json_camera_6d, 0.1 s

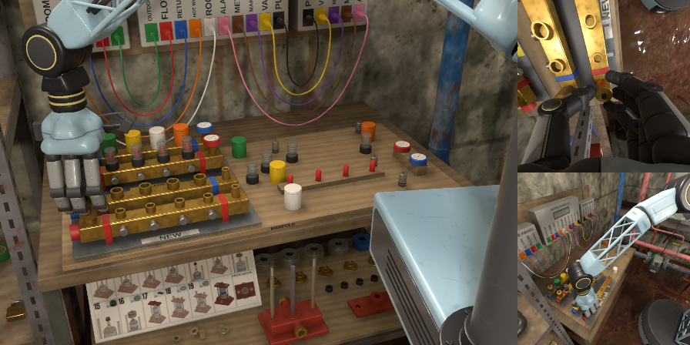R -312 48 1007, 3 90 44, 7 43 -90, 25, tips 0 -25 176, 30 11 178, 0 23 176, -30 10 178. Camera 630, -2 -88 -48
{"arm": {"position": [-0.312, 0.048, 1.007], "rotation": [0.997, -0.060, 0.053, 0.074, 0.432, -0.899], "gripper": 0.025, "thumb": [0.000, -0.025, 0.176], "index": [0.030, 0.011, 0.178], "middle": [0.000, 0.023, 0.176], "ring": [-0.030, 0.010, 0.178]}}

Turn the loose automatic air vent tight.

{"arm": {"position": [-0.313, 0.048, 1.005], "rotation": [0.947, 0.130, -0.294, -0.321, 0.415, -0.851], "gripper": 0.011, "thumb": [0.000, -0.024, 0.175], "index": [0.030, 0.011, 0.178], "middle": [0.000, 0.010, 0.171], "ring": [-0.030, 0.010, 0.178]}}
